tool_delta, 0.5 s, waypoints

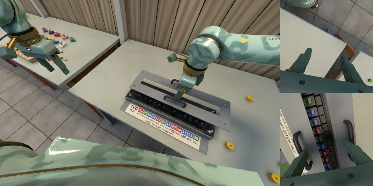R 182 350 247, 0 100 1, 48 -1 88, 87. L -353 279 306, 0 100 -1, -97 0 22, 66. Base. Head 9 56. Camera 490, 0 83 55, 100 0 0

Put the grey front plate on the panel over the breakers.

R517474527500500499523 L500500500 B500500500 E499500
